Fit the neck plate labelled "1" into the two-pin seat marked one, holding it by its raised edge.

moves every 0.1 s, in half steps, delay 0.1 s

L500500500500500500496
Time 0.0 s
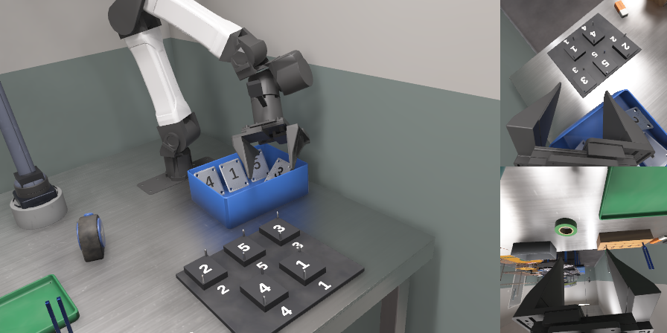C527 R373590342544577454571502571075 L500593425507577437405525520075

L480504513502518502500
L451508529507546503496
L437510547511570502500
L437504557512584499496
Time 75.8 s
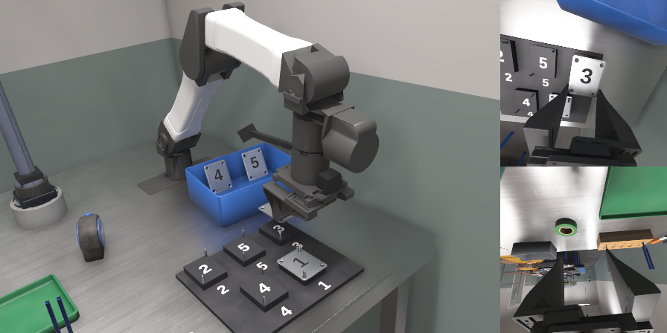C527 R373590342544577454571502571075 L506604413495599514582496557051

hold
hold
hold
L488514494501500506500
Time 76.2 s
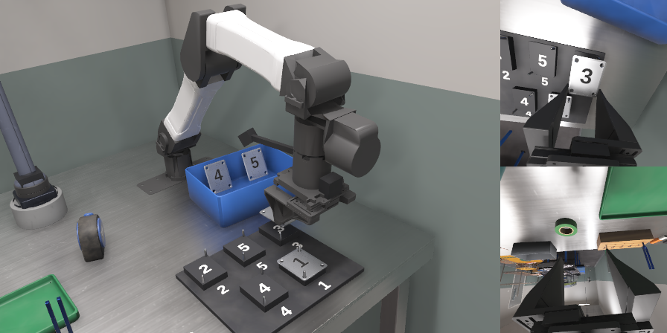C527 R373590342544577454571502571075 L506605412495599513582496558051

L478516503507502511500
L475520506507502515500
L475524506509502514500
L477526507
L479524507
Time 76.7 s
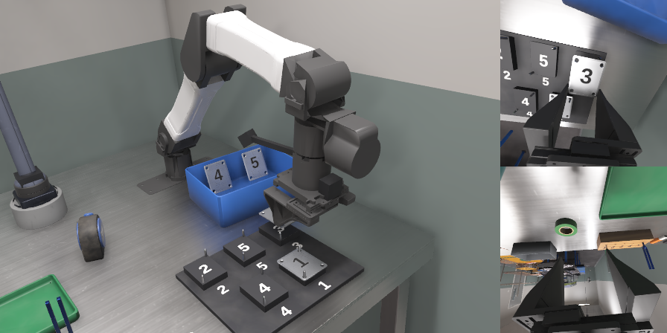C527 R373590342544577454571502571075 L506605412494599513582497557051

L483520506
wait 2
L491514514510500506500
L498510519
L499512521512498506500
hold
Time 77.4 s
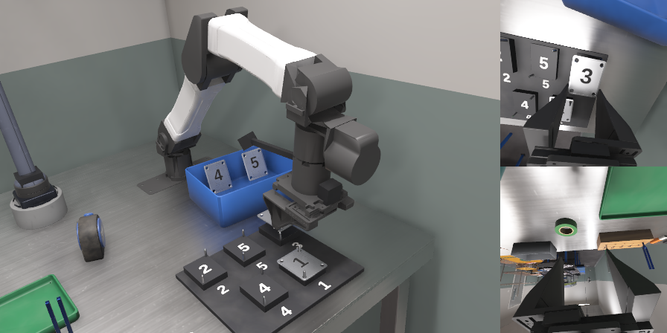C527 R373590342544577454571502571075 L505607412493599515582498558051

L496514517
L497514515509500504500
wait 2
L502516510506500501500
L504520507
L504524507508502500500
L502530508509500502500
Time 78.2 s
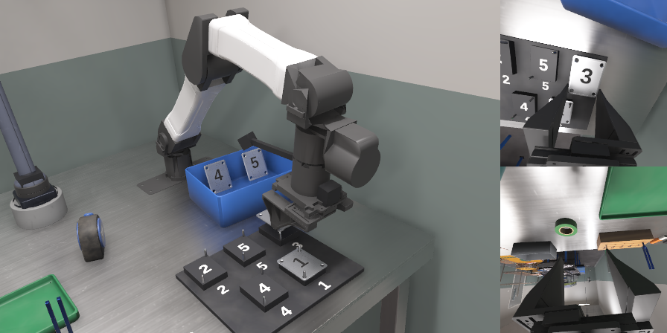C527 R373590342544577454571502571075 L505607413492598516582497558051

L500538508511500504500
L500544508
L505540505502500500500
L508534500494500493500
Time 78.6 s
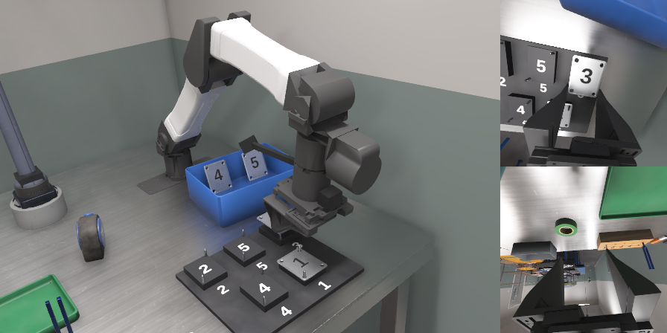C527 R373590342544577454571502571075 L505609413491598517582497558051

L508528500490498490500
L509516502487496489500
hold
hold
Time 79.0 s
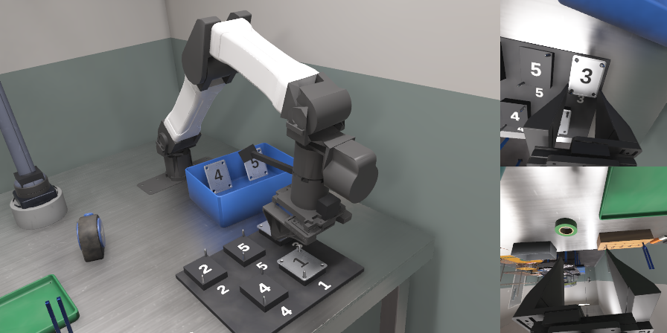C527 R373590342544577454571502571075 L505613414493599516582497558051

L504500499497498497500
L502498498500500502510
hold
hold
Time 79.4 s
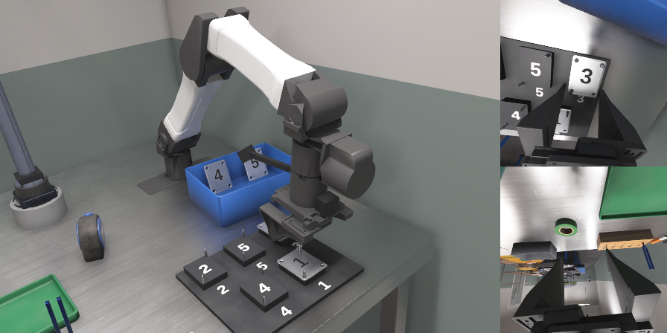C527 R373590342544577454571502571075 L505613414494599514581497558061

hold
L505500495500500500506
L523506476490498490500
L541510456477496479500
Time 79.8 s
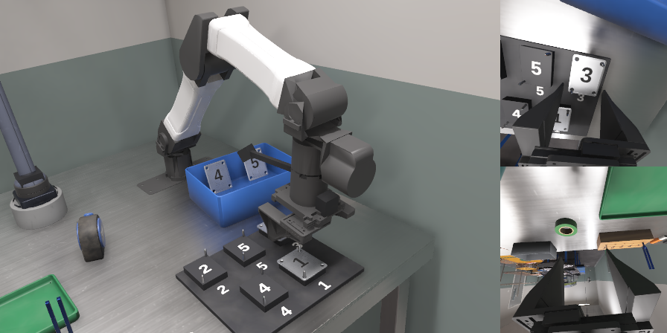C527 R373590342544577454571502571075 L505612413494599514581497558067

L547504453462496468500
L544492457447496455500
L523472483437496449500
L507448503430496442500
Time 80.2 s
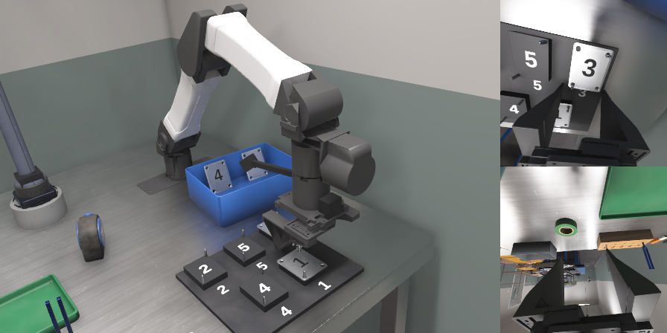C527 R373590342544577454571502571075 L508616411502600504581496558067

L498440509425496441500
L494450508430496442500
L490474510442498454500
L488494511455498465500
